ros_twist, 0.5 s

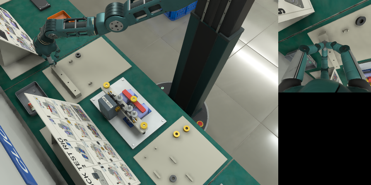R 549 -409 79, 0 0 -100, -61 79 0, 7, tips 0 -11 152, 10 6 152, -10 6 152. Base. Camera 732 405 1051, -35 -37 -86, -76 65 3

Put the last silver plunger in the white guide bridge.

twist: {linear: {x: 0.000, y: -0.001, z: 0.045}, angular: {x: 0.00, y: 0.00, z: 0.00}}
gripper: {position: 0.000}
thumb: {thumb_x: 0.000, thumb_y: 0.000, thumb_z: 0.000}
index: {index_x: 0.000, index_y: 0.000, index_z: 0.000}
middle: {middle_x: 0.000, middle_y: 0.000, middle_z: 0.000}
cmd_vel: {linear: {x: 0.000, y: 0.000}, angular: {z: 0.000}}
